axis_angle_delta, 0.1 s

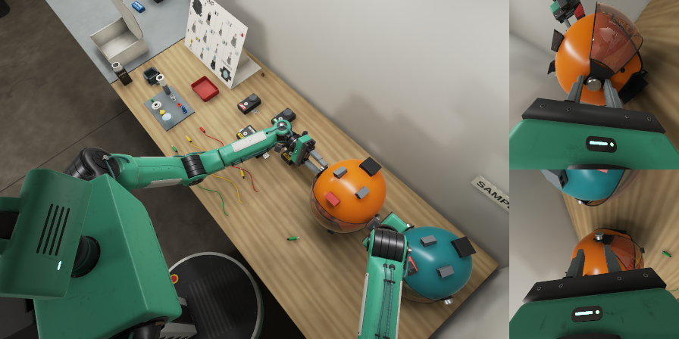R 721 -172 255, 41 34 -85, -85 -19 -49, 38. L 698 111 158, 21 -98 0, -37 -8 -92, 39. Base. Camera 367 -309 1205, 11 45 -89, 89 -44 -12

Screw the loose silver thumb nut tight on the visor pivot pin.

right position: 0.0 0.0 0.0; rotation: -0.69 0.72 0.06 0.1
left position: 0.1 0.0 0.0; rotation: -0.31 0.90 -0.29 1.1
base: 0.0 0.0 0.0
